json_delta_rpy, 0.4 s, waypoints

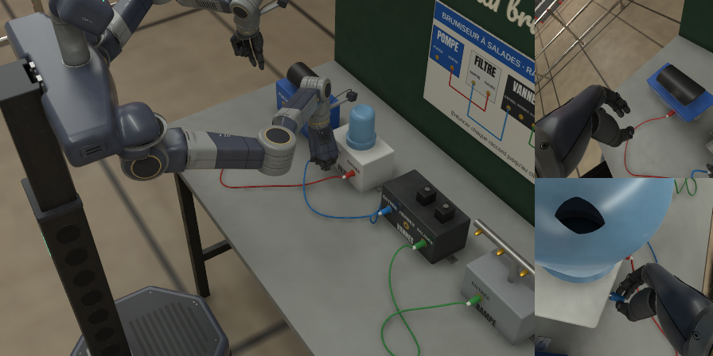R 605 -121 58, 7 40 -91, -14 -90 -41, 8, tips 14 35 124, 23 58 126, 5 57 124, -10 42 57, -22 42 52. L 530 104 283, 8 -27 -96, -13 -96 26, 25, tips 15 -27 124, 23 -66 125, 6 -66 125, -10 -40 66, -21 -39 59. Base. Camera -176 -1376 1393, 31 65 -69, 88 -47 -5

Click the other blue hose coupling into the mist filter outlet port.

{"right": {"position": {"x": 14.3, "y": 0.7, "z": 0.3}, "rotation": {"roll": 0.0, "pitch": -0.1, "yaw": 0.0}, "grip": 0.00, "thumb": {"thumb_x": 5.6, "thumb_y": 37.4, "thumb_z": -19.4}, "index": {"index_x": -3.4, "index_y": -21.6, "index_z": -9.3}, "middle": {"middle_x": 0.4, "middle_y": -17.4, "middle_z": -9.4}, "ring": {"ring_x": 0.0, "ring_y": 1.0, "ring_z": -0.6}, "little": {"little_x": 0.0, "little_y": 0.0, "little_z": -1.0}}, "left": {"position": {"x": 0.5, "y": -0.2, "z": -0.2}, "grip": 0.25, "thumb": {"thumb_x": -0.2, "thumb_y": 0.2, "thumb_z": -0.1}, "index": {"index_x": 0.0, "index_y": 0.1, "index_z": 0.0}, "middle": {"middle_x": 0.0, "middle_y": 0.1, "middle_z": 0.0}, "ring": {"ring_x": -0.2, "ring_y": 0.5, "ring_z": -0.1}, "little": {"little_x": -0.6, "little_y": 0.0, "little_z": -0.4}}, "base": {"forward": 0.3, "left": -0.1, "turn_left": 0.0}}
